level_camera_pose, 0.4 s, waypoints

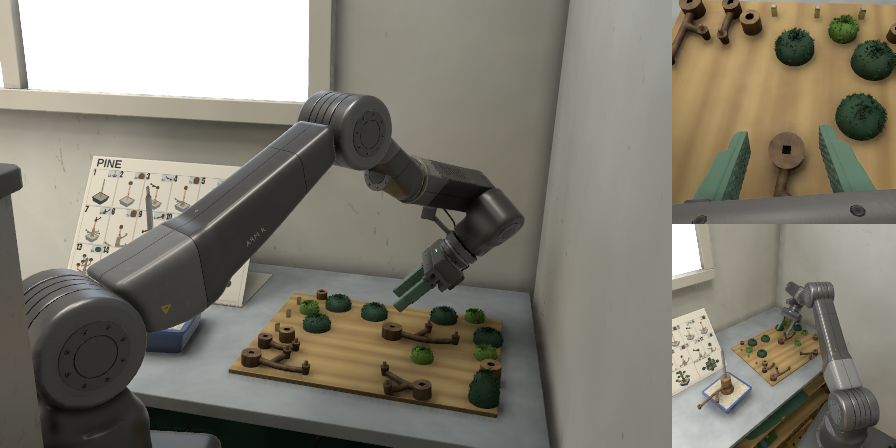R 129 465 1071, -70 71 6, 9 0 100, 53. Base. Camera 555, 1 29 96, 100 -2 0
R532616518430571506509500600053 B500500500

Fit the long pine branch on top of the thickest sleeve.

R530620518430571507510500600053
